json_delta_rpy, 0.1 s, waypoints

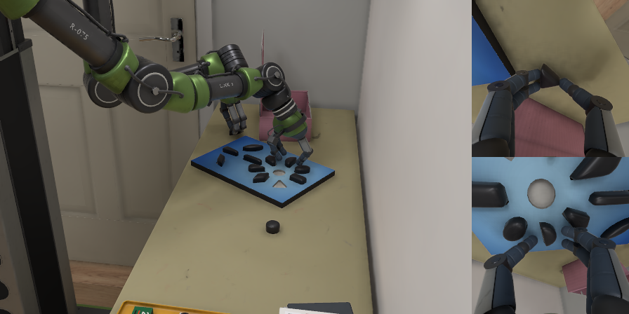R 539 262 836, 2 31 -95, -90 42 12, 37, tips 0 -29 145, 12 25 146, -12 25 146. L 356 464 822, 17 7 -98, -62 79 -5, 27, tips 0 22 145, 12 -22 146, -12 -23 146. Base. Camera 599 -1012 1487, -14 88 -46, 99 16 0

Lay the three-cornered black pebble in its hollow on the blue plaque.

{"right": {"position": {"x": -0.1, "y": -9.3, "z": 38.9}, "rotation": {"roll": 2.6, "pitch": -0.3, "yaw": -7.3}, "grip": 0.35, "thumb": {"thumb_x": 0.0, "thumb_y": -2.0, "thumb_z": 0.4}, "index": {"index_x": 0.0, "index_y": 2.9, "index_z": 0.0}, "middle": {"middle_x": 0.0, "middle_y": 3.1, "middle_z": 0.0}}, "left": {"position": {"x": -2.2, "y": -15.7, "z": 38.8}, "rotation": {"roll": -0.2, "pitch": -4.1, "yaw": 7.9}, "grip": 0.10, "thumb": {"thumb_x": 0.0, "thumb_y": -6.4, "thumb_z": -2.0}, "index": {"index_x": 0.0, "index_y": 5.1, "index_z": -1.2}, "middle": {"middle_x": 0.0, "middle_y": 6.3, "middle_z": -1.6}}, "base": {"forward": -0.1, "left": 0.3, "turn_left": 0.0}}
